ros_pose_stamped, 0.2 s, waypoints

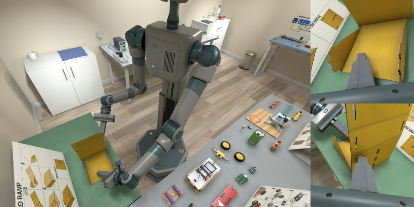R 546 -178 918, 72 37 -59, 46 -89 0, 0. L 683 -69 819, 16 -85 -51, -95 0 -31, 0. Base. Camera 850 404 1774, -63 -38 -68, -55 83 4
right_pose: {position: {x: 0.5459, y: -0.1785, z: 0.9184}, orientation: {x: -0.864, y: -0.213, z: -0.443, w: 0.107}}
right_gripper: {position: 0.0000}
left_pose: {position: {x: 0.6831, y: -0.0694, z: 0.8187}, orientation: {x: 0.558, y: -0.664, z: 0.434, w: 0.243}}
left_gripper: {position: 0.0000}
base: {forward: 0.0000, left: 0.0000, turn_left: 0.000}

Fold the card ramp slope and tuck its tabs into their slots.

right_pose: {position: {x: 0.5695, y: -0.1305, z: 0.9089}, orientation: {x: -0.862, y: -0.246, z: -0.427, w: 0.121}}
right_gripper: {position: 0.0002}
left_pose: {position: {x: 0.6792, y: -0.0684, z: 0.8039}, orientation: {x: 0.565, y: -0.669, z: 0.421, w: 0.238}}
